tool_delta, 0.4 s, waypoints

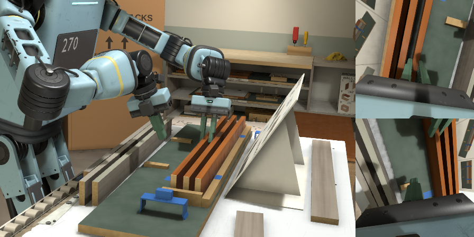R -26 387 1347, 37 92 11, 91 -33 -26, 0. L 104 419 1436, -9 94 -33, -96 0 27, 15. Base. Camera 494, 1 25 97, 100 -5 0

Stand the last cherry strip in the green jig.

R504497508499500500501 L499500502500500500485 B500500500
